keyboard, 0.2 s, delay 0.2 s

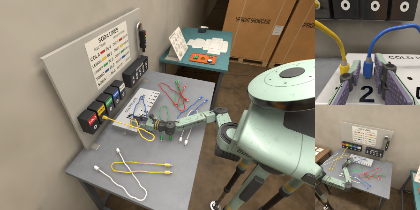R -158 841 798, -93 6 36, 35 -2 93, 25. Base. Camera 915, -1 66 75, 100 1 0

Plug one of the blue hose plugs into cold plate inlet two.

> a1 r2 w1 k1 l2
